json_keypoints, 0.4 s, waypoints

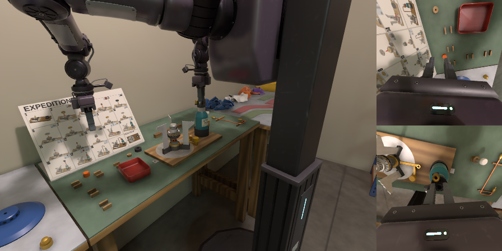R 381 -67 202, 0 0 -100, 43 -90 0, 17. L 436 434 181, 0 0 -100, -99 12 0, 22. Base. Camera -323 558 434, 74 -57 -36, -62 -79 -4
{"right": {"points": [380.1, -67.0, 321.7, 372.6, -50.5, 201.7, 388.4, -83.8, 201.8]}, "left": {"points": [435.9, 433.8, 301.1, 415.0, 436.3, 181.1, 457.1, 431.4, 181.1]}, "base": [0.0, 0.0, 0.000]}

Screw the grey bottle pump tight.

{"right": {"points": [380.9, -67.3, 317.3, 384.8, -58.5, 197.2, 377.0, -76.9, 197.3]}, "left": {"points": [436.3, 433.7, 300.9, 415.3, 436.3, 180.9, 457.4, 431.4, 180.9]}}
